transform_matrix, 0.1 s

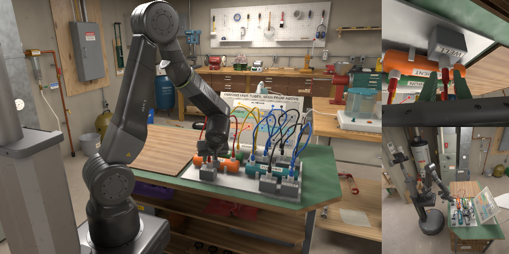R 461 -157 976, 55 32 -77, -50 86 0, 27. Base. Camera -432 -467 1445, 86 37 -33, 39 -92 -2
matrix: -0.664 -0.503 0.553 0.461 -0.387 0.864 0.322 -0.157 -0.639 0.000 -0.769 0.976; gripper: 0.027
base: 0.000 0.000 0.000

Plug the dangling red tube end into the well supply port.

matrix: -0.664 -0.503 0.553 0.455 -0.387 0.864 0.322 -0.161 -0.639 0.000 -0.769 0.986
